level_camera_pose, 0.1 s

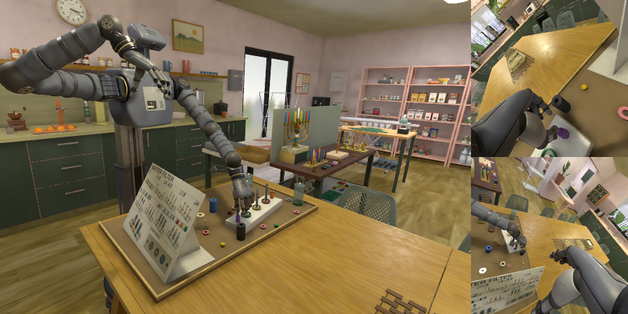R -277 34 843, 0 100 -1, 100 0 -4, 96, tips 15 -12 123, 21 106 124, 4 106 125, -13 107 122, -28 104 102. L 36 499 948, 1 100 -1, -46 1 89, 12, tips 15 -29 123, 15 -68 126, 7 -44 74, -10 -40 66, -21 -39 59. Base. Camera 1361, 1 27 96, 100 -3 0
R431509461500600499600500496096t500500500i500500500m500500500r500500500l500500500 L509625487501600499454501589012t500500500i500500500m500500500r500500500l500500500 B500500500

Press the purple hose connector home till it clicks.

R430509461 L509631489500600500453500588017t499506503
